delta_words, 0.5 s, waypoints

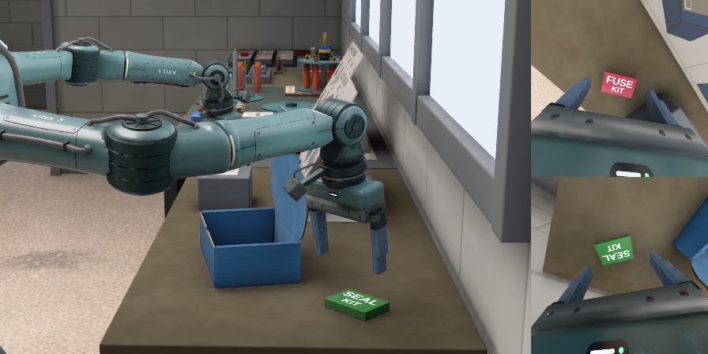R 125 419 1245, 10 99 13, -70 -2 72, 102. L -86 442 1988, 15 98 10, 56 0 -83, 95. Base. Camera 1305, 0 23 97, 100 0 0

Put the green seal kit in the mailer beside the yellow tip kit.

R right 6 down 34 away 4 tipright 1 L up 1 tipaway 0 B500500500
